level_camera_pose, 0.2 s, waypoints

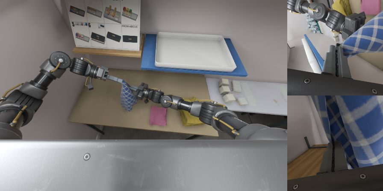R -99 635 433, -90 10 42, -42 0 -91, 2. L -133 494 380, 89 44 -8, -35 79 50, 2. Base. Head 0 60. Camera 1620, 0 87 50, 100 0 0
R475659358410510542458500409002 L467624345589544492465579550002 B500500500 E500500

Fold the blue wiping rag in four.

R475659358410511542458500409004 L467623345589544492465579550005
